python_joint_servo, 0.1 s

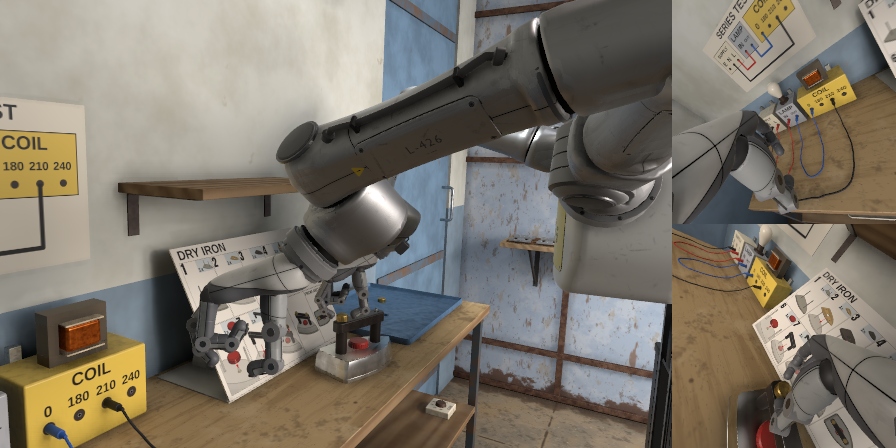R joints 107 26 -109 108 -128 48 -82, 523 70 120, 0 0 -100, 89 46 0, 17, tips 16 27 122, 17 74 123, 7 47 79, -11 44 71. L joints 94 121 -112 121 -126 38 -123, 455 551 210, 13 11 -99, -95 -29 -16, 19, tips 16 -26 122, 17 -75 123, 6 -47 80, -11 -43 71. Torso joints 739. Base. Camera 138 998 448, 40 -91 -13, -91 -40 3
right.servo_j([1.860, 0.462, -1.896, 1.879, -2.235, 0.844, -1.426])
right.gripper.move(0.017)
right.move_thumb(0.016, 0.027, 0.122)
right.move_index(0.017, 0.074, 0.123)
right.move_middle(0.007, 0.047, 0.079)
right.move_ring(-0.011, 0.044, 0.071)
left.servo_j([1.642, 2.103, -1.951, 2.110, -2.191, 0.659, -2.152])
left.gripper.move(0.019)
left.move_thumb(0.016, -0.026, 0.122)
left.move_index(0.017, -0.075, 0.123)
left.move_middle(0.006, -0.047, 0.080)
left.move_ring(-0.011, -0.043, 0.071)
torso.move(0.739)
base.move(0.000, 0.000, 0.000)

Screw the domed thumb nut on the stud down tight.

right.servo_j([1.866, 0.486, -1.932, 1.864, -2.245, 0.698, -1.549])
right.move_index(0.018, 0.075, 0.123)
right.move_middle(0.007, 0.047, 0.080)
left.servo_j([1.642, 2.104, -1.951, 2.109, -2.190, 0.659, -2.154])
left.move_thumb(0.015, -0.026, 0.122)
left.move_middle(0.007, -0.047, 0.080)
left.move_ring(-0.011, -0.044, 0.071)
